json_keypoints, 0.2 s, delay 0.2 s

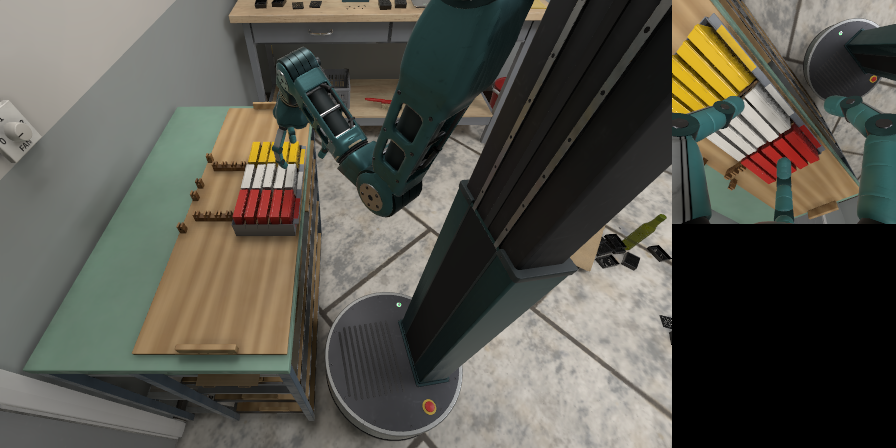R 260 -327 1008, 0 0 -100, -24 97 0, 94, tips 0 -55 152, 48 28 152, -48 28 153. Base. Camera 259 310 1505, -9 -61 -78, -99 15 -1
{"arm": {"points": [259.7, -326.4, 1127.8, 273.1, -382.5, 1008.0, 246.2, -271.3, 1007.6], "thumb": [0.0, -55.1, 152.4], "index": [48.0, 27.7, 152.4], "middle": [-48.4, 28.0, 152.6]}, "base": [0.0, 0.0, 0.000]}

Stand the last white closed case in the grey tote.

{"done": true}
